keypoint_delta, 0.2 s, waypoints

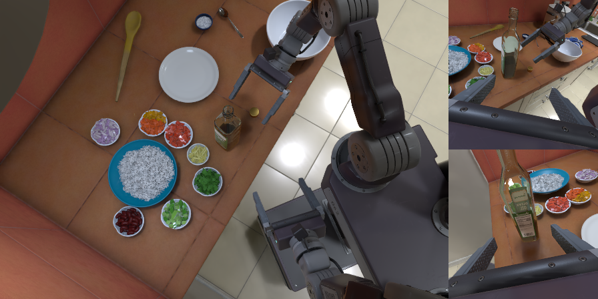R 74 1010 371, -50 60 -63, -77 2 63, 110. L 140 921 117, -25 54 80, 96 0 29, 110. Camera 1144, 0 97 24, 100 0 0

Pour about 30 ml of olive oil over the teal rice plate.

R502495496481491497490486507 L500500500504500501495500499
